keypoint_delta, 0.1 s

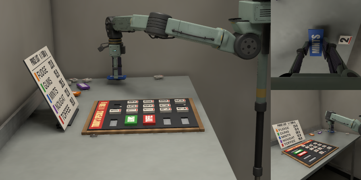R -107 433 2154, 0 100 0, 9 0 100, 41. Base. Camera 485, -1 23 97, 100 4 0

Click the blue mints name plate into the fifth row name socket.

R516487455497500509505500492 B500500500
